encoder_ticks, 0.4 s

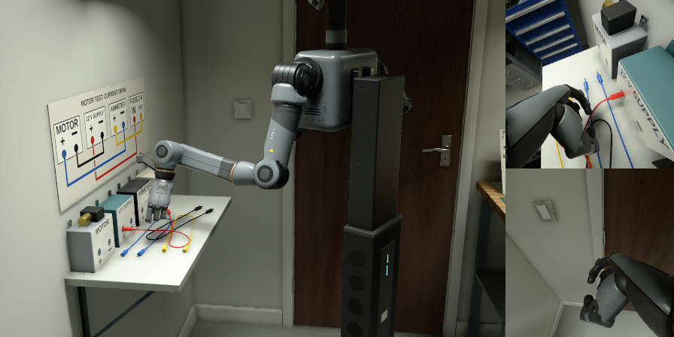R joints -15 62 -28 133 -6 -69 143, 471 -297 1113, 55 33 -76, 37 -92 -14, 11, tips 18 27 108, 26 65 109, 6 44 75, -13 40 67. L joints -3 16 12 100 -1 -98 124, 433 488 999, 42 -15 -90, 60 -70 40, 11, tips 17 -27 108, 26 -66 109, 6 -44 75, -13 -40 66. Torso joints 898. Base. Camera -852 1542 1611, 61 -75 -27, -78 -63 -1
1874,2755,1729,3564,1981,1260,3677,11,18,27,108,26,65,109,6,44,75,-13,40,67,2013,2230,2186,3181,2037,934,3464,11,17,-27,108,26,-66,109,6,-44,75,-13,-40,66,898,0,0,2048

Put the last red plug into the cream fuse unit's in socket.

1873,2755,1730,3565,1981,1260,3677,11,17,27,108,25,66,109,6,44,75,-13,40,67,1997,2233,2074,3215,1980,1001,3402,11,17,-27,108,26,-66,108,6,-44,75,-13,-40,66,898,0,0,2048
